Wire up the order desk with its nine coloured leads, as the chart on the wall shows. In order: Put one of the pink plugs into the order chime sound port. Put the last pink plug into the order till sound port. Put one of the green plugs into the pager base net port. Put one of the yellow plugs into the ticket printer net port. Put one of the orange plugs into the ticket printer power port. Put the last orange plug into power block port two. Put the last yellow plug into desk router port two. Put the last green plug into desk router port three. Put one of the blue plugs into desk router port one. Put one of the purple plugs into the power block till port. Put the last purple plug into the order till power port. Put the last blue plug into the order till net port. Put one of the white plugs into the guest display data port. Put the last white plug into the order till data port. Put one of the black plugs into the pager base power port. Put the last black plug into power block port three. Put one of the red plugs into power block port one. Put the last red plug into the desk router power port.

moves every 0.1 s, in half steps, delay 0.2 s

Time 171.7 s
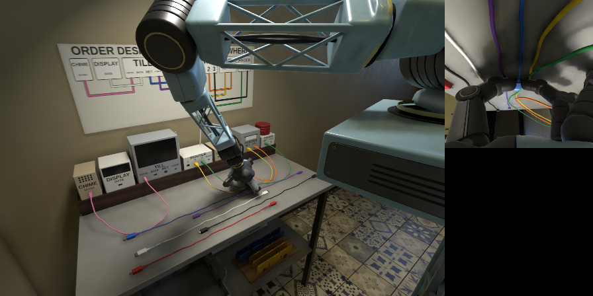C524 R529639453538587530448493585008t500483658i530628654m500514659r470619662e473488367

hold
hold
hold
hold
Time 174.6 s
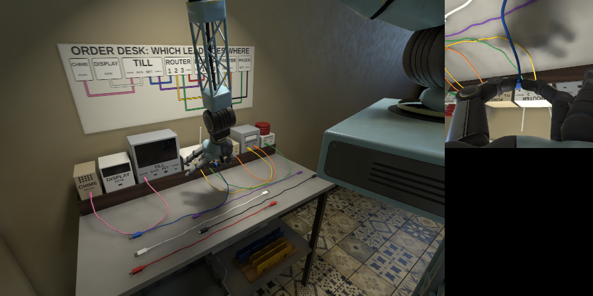C524 R488604443492588546403503478008t500483658i530624657m500514660r470626655e495433377

R431534528500464500500e507532557
R437544538500474500500e498544552
R444548542500484500500e492554546
R460542537
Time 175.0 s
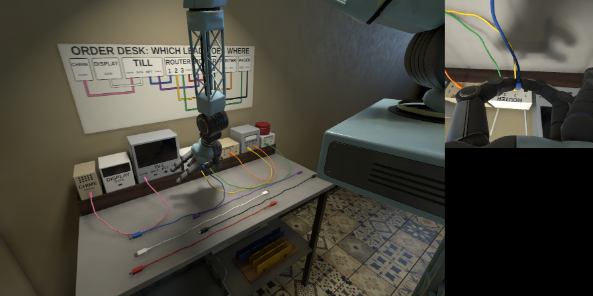C524 R474610447481588543412504452008t500483658i530624657m500514660r470626655e495438386

R477532528
R491518516
hold
hold
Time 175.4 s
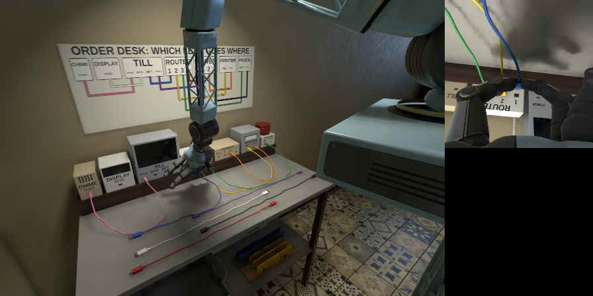C524 R464618455478588541416505446008t500483658i530624657m500514660r470626655e493447392

hold
R495496509
R490492517
R486490524
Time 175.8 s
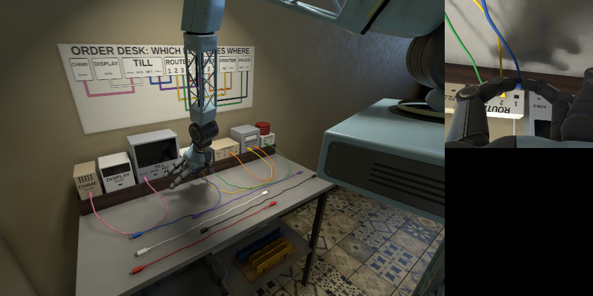C524 R464619455478588541416504446008t500483658i530624657m500514660r470626655e493448393

R485492526499500502500
R486496524
R488498521
R492498514
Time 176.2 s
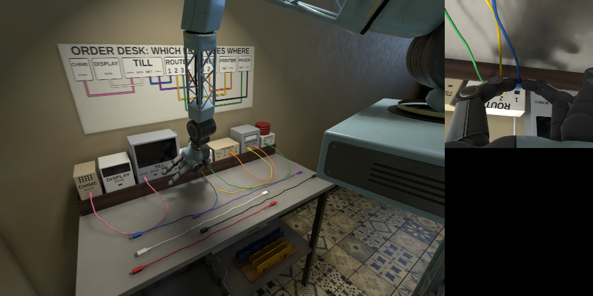C524 R461618460477588541416504446008t500483658i530624657m500514660r470626655e494448395

R494498510
R496500507
R496500507
R496500507
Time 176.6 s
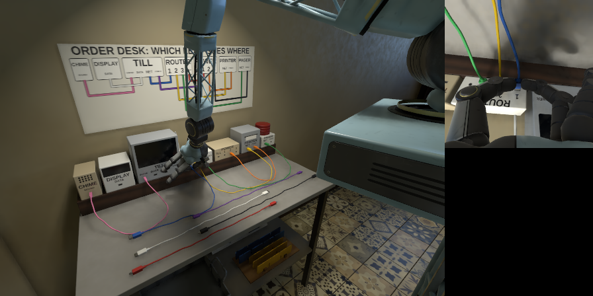C524 R459617463477588541416503446008t500483658i530624657m500514660r470626655e495449397

R497498510
hold
hold
hold
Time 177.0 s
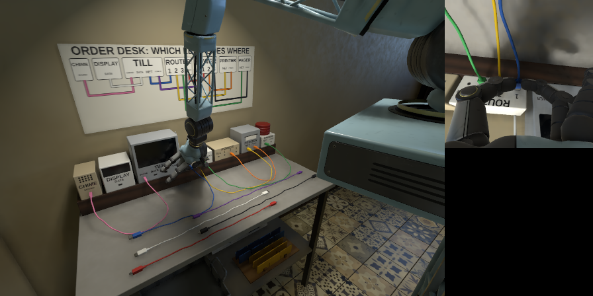C524 R459617464477588541416503446008t500483658i530624657m500514659r470626655e495449397

hold
R496496507
R495494509
R497494510
R497496510
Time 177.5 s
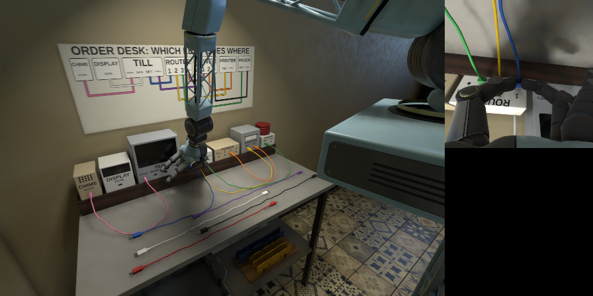C524 R459617464477588541416503446008t500483658i530624657m500514659r470626655e495449397

hold
hold
R498500508
R498502508
hold
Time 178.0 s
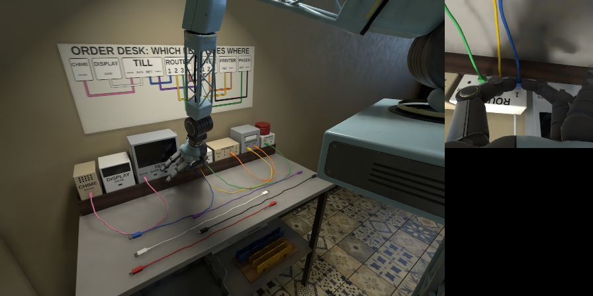C524 R459617464477588541416503446008t500483658i530624657m500514659r470626655e495449397

R498502508
hold
hold
R501500503
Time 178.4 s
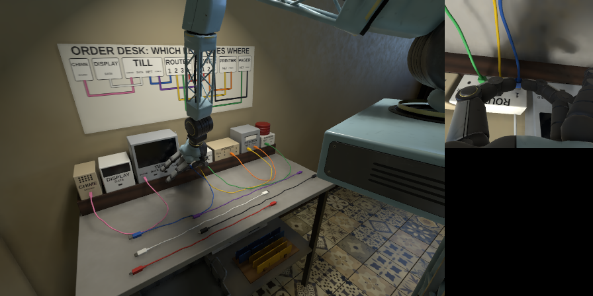C524 R459617464477588541416503446008t500483658i530624657m500514659r470626655e495449397

R504500498
R505500496
R504496498
R499496502
R497498505
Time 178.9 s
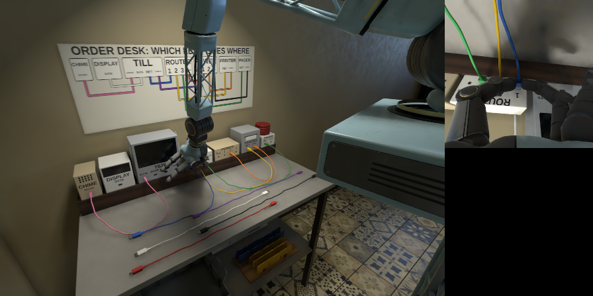C524 R459617464477588541416503446008t500483658i530624657m500514660r470626655e495449397

R496500507
R496498507
R495498509
hold
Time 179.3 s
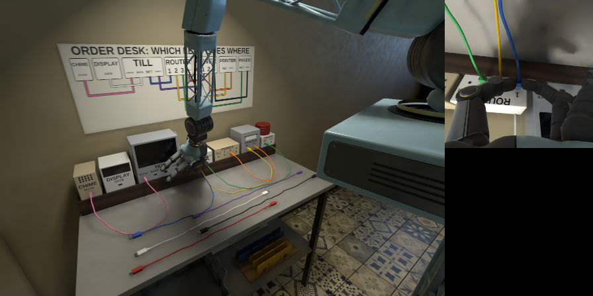C524 R459617464477588541416503446008t500483658i530624657m500514660r470626655e495449397

hold
R499498502
R502500497
R503504495
R502506497
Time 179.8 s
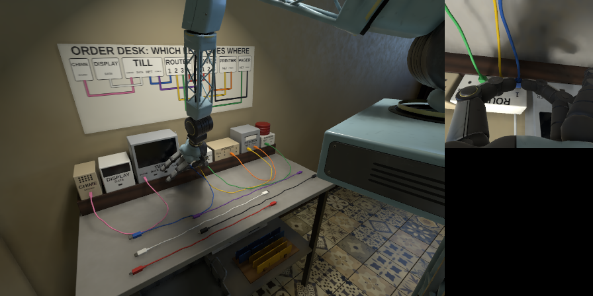C524 R459616464477588541416503446008t500483658i530624657m500514660r470626655e495448397

R497504501
R495502504
R496500507
R495500509
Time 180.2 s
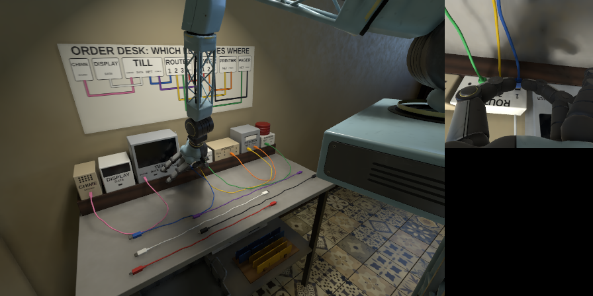C524 R459617464477588541416503446008t500483658i530624657m500514660r470626655e495449397

hold
hold
hold
hold
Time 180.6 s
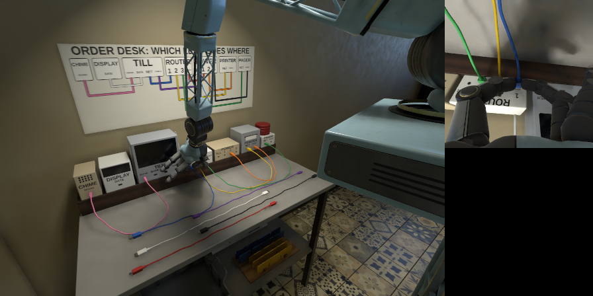C524 R459617464477588541416503446008t500483658i530624657m500514660r470626655e495449397

hold
R499500502
R502500497
R504500498
R506498501
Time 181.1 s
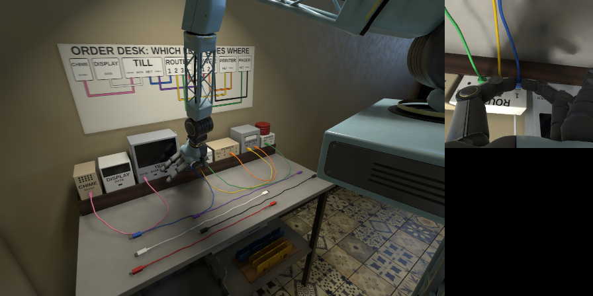C524 R459617464477588541416503446007t500483658i530624657m500514660r470626655e495449397

R502498504
R501498505
R498498508
R497500510
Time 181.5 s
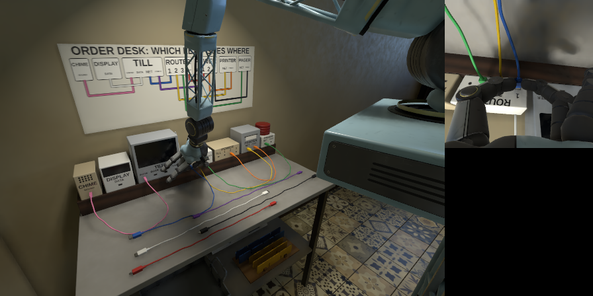C524 R459617464477588541416503446007t500483658i530624657m500514660r470626655e495449397

hold
hold
hold
R502498501
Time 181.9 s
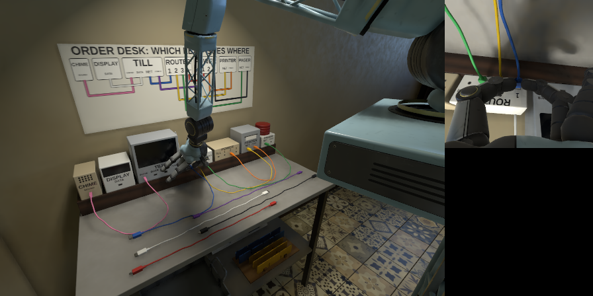C524 R459617464477588541416503446007t500483658i530624657m500514660r470626655e495449397

R504498498
R502500497
R499498495
R495498497
R495498501
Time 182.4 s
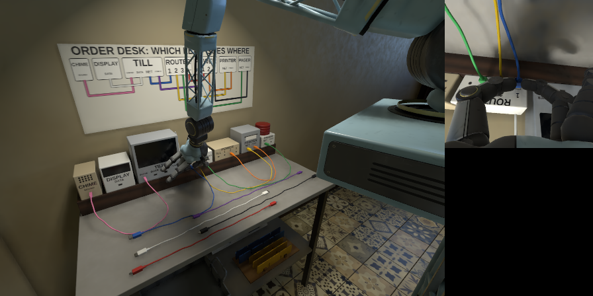C524 R459617464477588541416503446007t500483658i530624657m500514660r470626655e495449397

R494500506
R493500508
hold
hold
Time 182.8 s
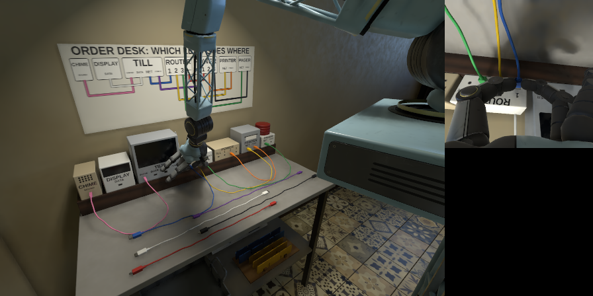C524 R459617464477588541416503446007t500483658i530624657m500514660r470626655e494449396

R498500499
R500500496
R503504495
R504506498
R502506501
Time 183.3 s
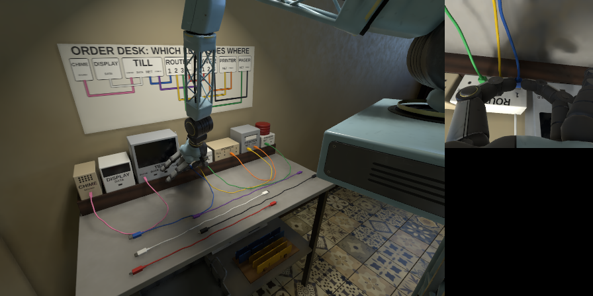C524 R459617464477588541416503446007t500483658i530624657m500514660r470626655e494449396

R497502505
R496500507
R495500509
hold
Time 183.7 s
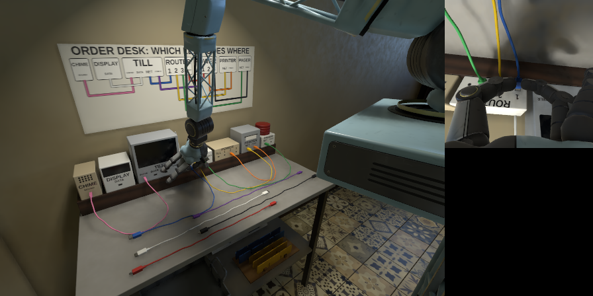C524 R459618464477588541416503446007t500483658i530624657m500514660r470626655e494449397

hold
R499500502
R502500497
R503494495
R502488497
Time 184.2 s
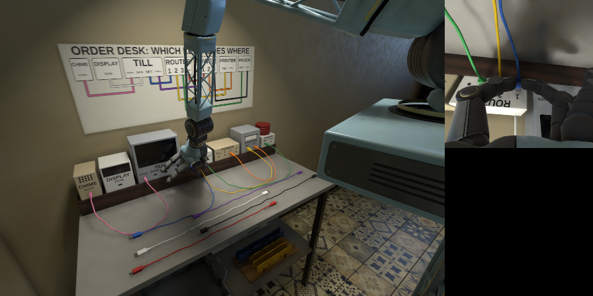C524 R459618464477588541416503446007t500483658i530624657m500514660r470626655e494450397

R499490502
R497496505
R495500509
R495498509
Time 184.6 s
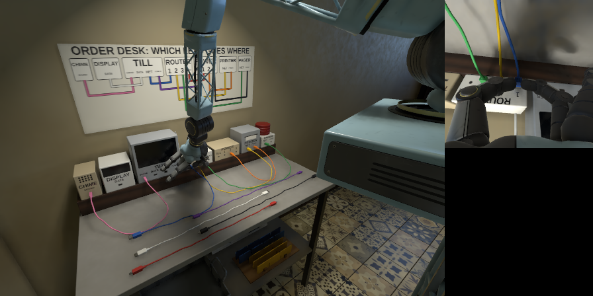C524 R459616464477588541416503446007t500483659i530624657m500513660r470626655e495448396

hold
hold
R500500500
R501500494
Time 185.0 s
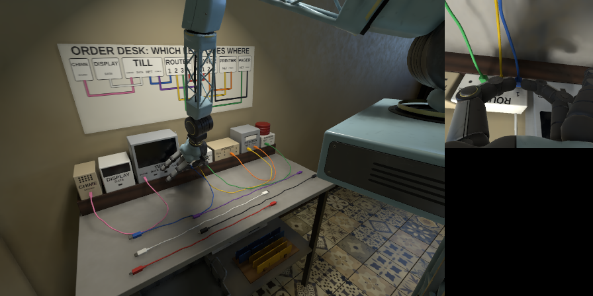C524 R459616464477588541416503446007t500483658i530624657m500514660r470626655e495448397

R500504493
R495506493
R494504499
R494502503
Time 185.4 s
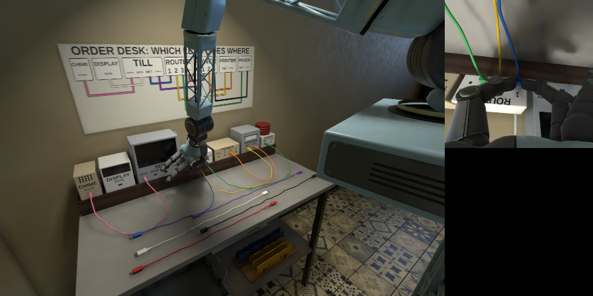C524 R459616464477588541416503446007t500483659i530624657m500513660r470626655e495448396

R493500505
R492500507
R490500506
hold
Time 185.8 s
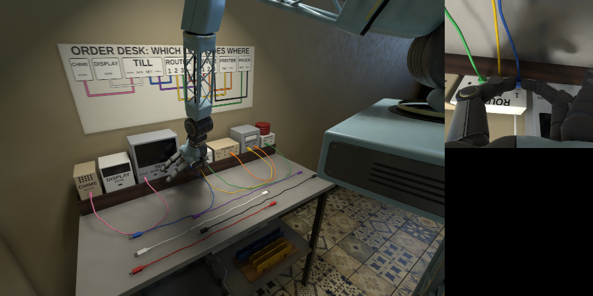C524 R459617464477588541416503446007t500483659i530624657m500513660r470626655e494449396

hold
hold
R486500513
R480500523
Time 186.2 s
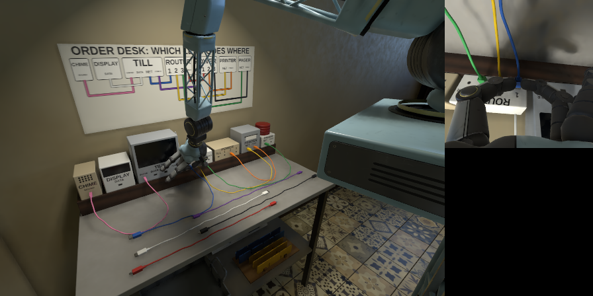C524 R458617464477588541416503447007t500483659i530624657m500513660r470626655e494449396

R480500523
hold
R486500513r500498502
Rr500495506
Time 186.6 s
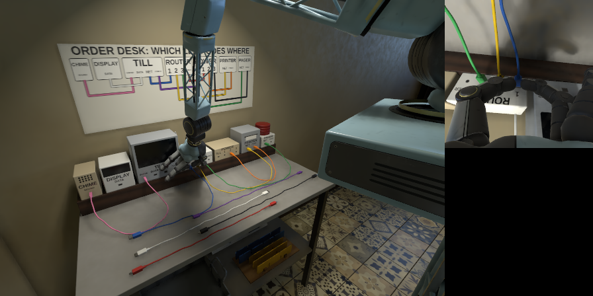C524 R457617466478588541416503447007t500483658i530624657m500513659r470626655e494450397

hold
hold
R488500514r500495505
R485502514r500496504
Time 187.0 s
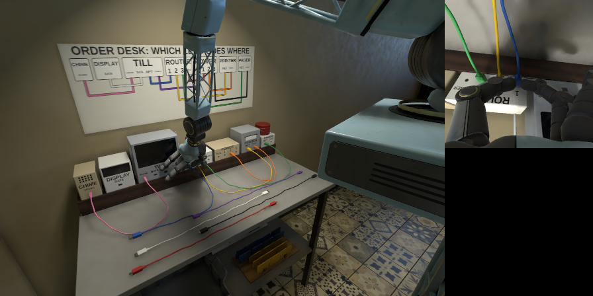C524 R457617466477588541416503446007t500482659i530624657m500513659r470625656e494450397

R484502516
hold
hold
R494502494r500503497
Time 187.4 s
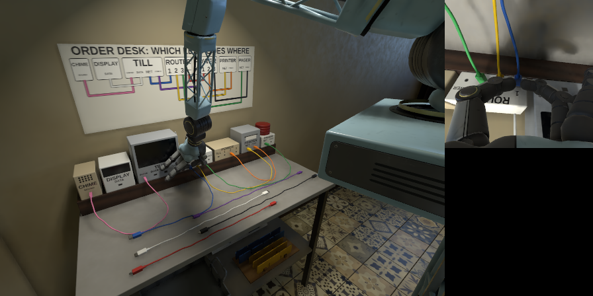C524 R457617467477588541416503445007t500482659i530624657m500513659r470625657e495450398

R505504471r500505494e492494482
R513508436e487490470
R520512405497498501500r500505494e485488462
R514514402498496503500r500505495e489492471
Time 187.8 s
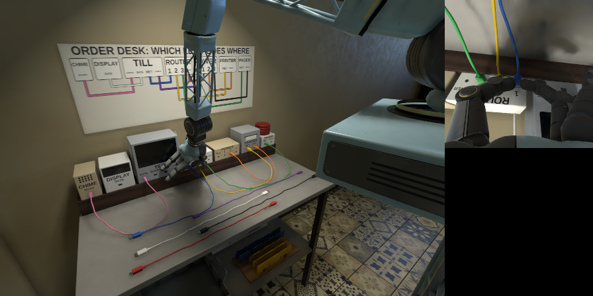C524 R458617464477588541416503446007t500482659i530624657m500512660r470626656e495449398

R507522407496492507500r500504496e496498491
R499536417495490509500e495516509
R493552427495490509500e492536518
R493568452496494507500e488558525
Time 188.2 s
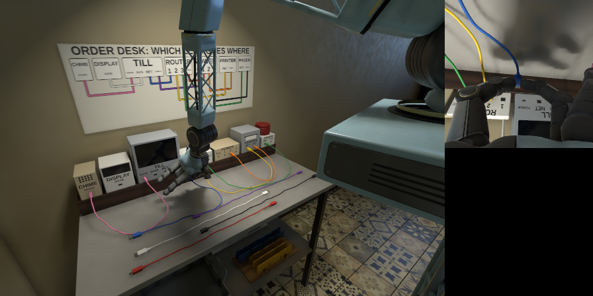C524 R460621443471588538419499442007t500482659i530624657m500512660r470627654e493448392

R493572475497496505500e489566528
R497560494e490556522
R498542499e494542515
R499522502
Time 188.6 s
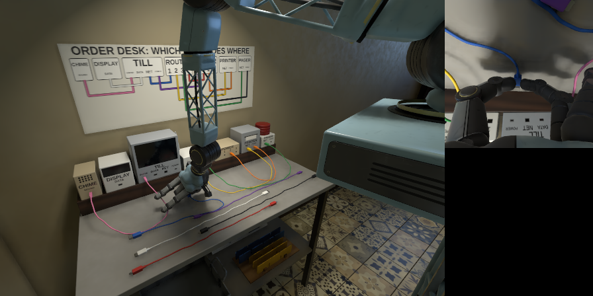C524 R458635434466587535421494439007t500482659i530624657m500512660r470627654e490458396

hold
hold
R509508492500498500500t500499499m500504500r500498502
R518510485t500495499m500509500
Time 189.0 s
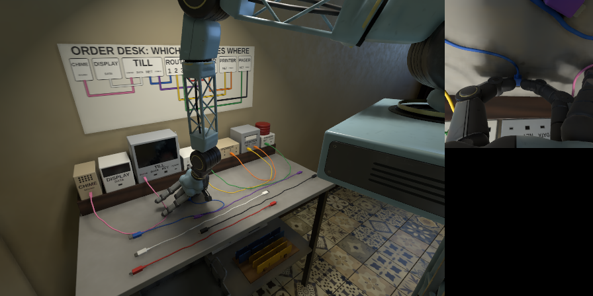C524 R458638435466587535421494439007t500482659i530624657m500513660r470627654e489463397

R517510487t500494499m500510500
Rt500493500m500509501r500498501
Rt500497500m500502500
R504498498t500500501m500499500
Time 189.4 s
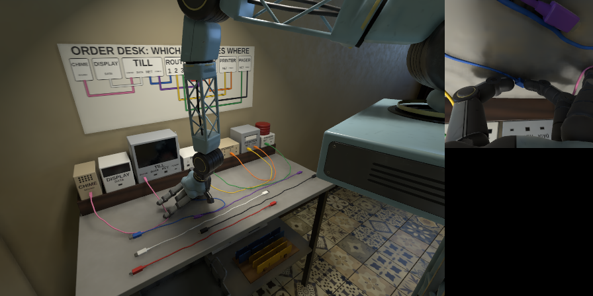C524 R460639433465587535421493438019t500478658i530625657m500521660r470626656e489464398

R504480498m500497500
R504458498t500501500m500498500
R500430500r500503497
R500418500r500503497
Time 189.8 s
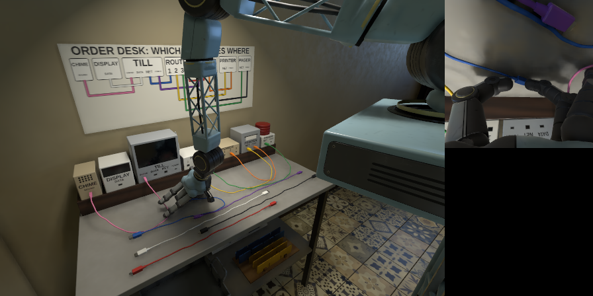C524 R460636432465587535422493438020t500477658i530625657m500521660r470620661e490462398

R499442502r500503497
Rr500503498
hold
R500502500r500505496
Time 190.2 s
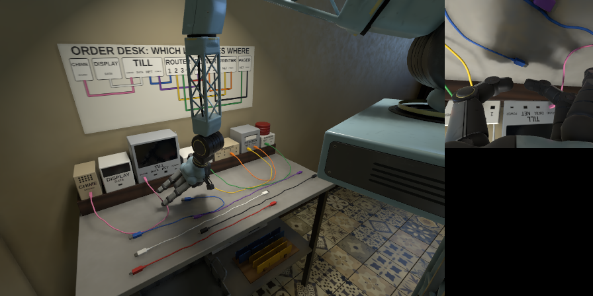C524 R460623432465587535422494438019t500478658i530624657m500520660r470617663e493449394

R503498499500498500500r500505495
R502498501500492500500
R498500503501484503500r500503497e520500534
R500500504504474505500r500505496
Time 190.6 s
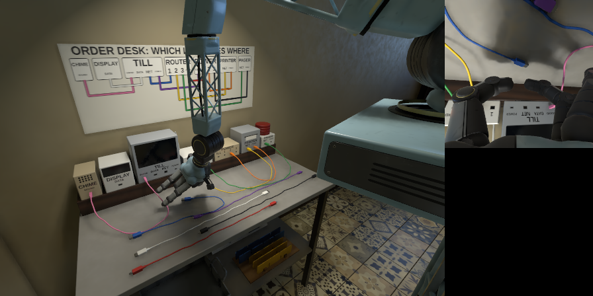C524 R460623432465587534423494437019t500478658i530624657m500520660r470622660e493449394

R502498504507468508500
R502496501509466512500
R502494501512466516500r500501499
R503492502512466516500e527516550
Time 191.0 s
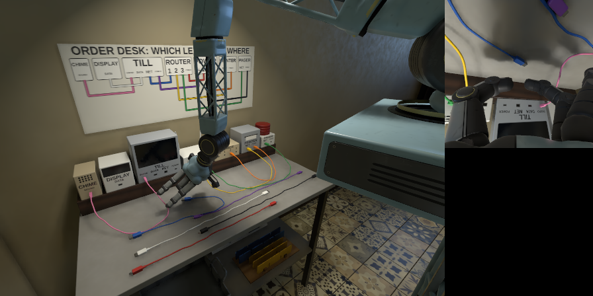C524 R460623433455584530437494423019t500478658i530624657m500520660r470625657e497450401

R502490504511466513500e527512545
R501488503509464508500e524506534
R501490503508464502500e522500526
R498492503505464499500e525494528
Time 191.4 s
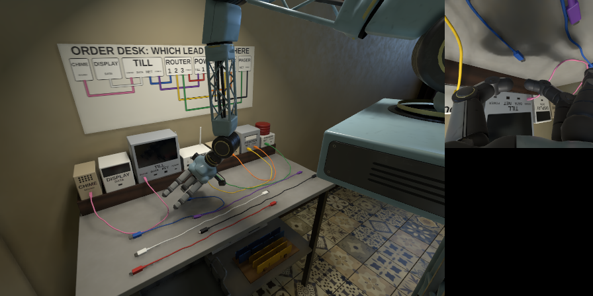C524 R460621433441577524458496409019t500478658i530624657m500520660r470625657e502452410

R500498504501464491500e531490530
R497502505496466486500
R498504503496466484500
R498506503493468484500
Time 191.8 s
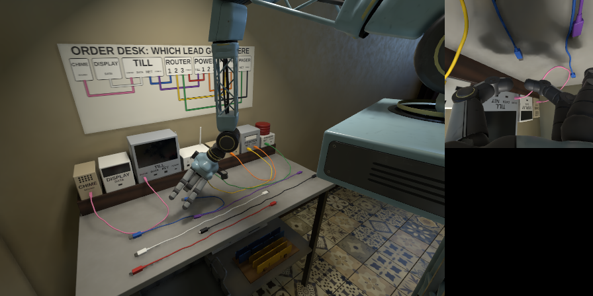C524 R460620433440579510484500401019t500478658i530624657m500520660r470625657e507451415

R498508503493470484500
R499508506494474487500
R497504505494478490500
R498504503495480493500e541512542
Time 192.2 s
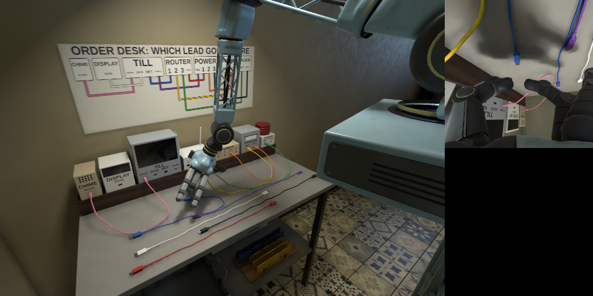C524 R459622433448585494506497400019t500478658i530624657m500520660r470625657e515450424

R498502503498482496500
R499502502498484499500
R498500499498490499500
R500500500
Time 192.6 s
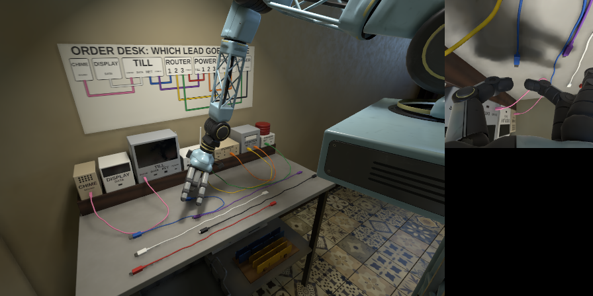C524 R459623434453587486520495402019t500478658i530624657m500520660r470625657e523452432

hold
hold
R500514500500502500500e506514510
R502528501500504500500
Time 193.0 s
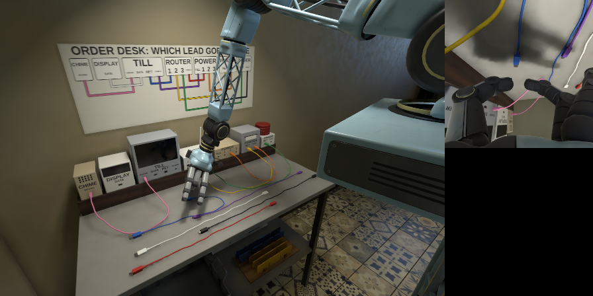C524 R459623434454587484523494403019t500478658i530624657m500520660r470625657e523452432

R501538503500506500500
R500540504500506500500
R502544501500506500500
R501542503
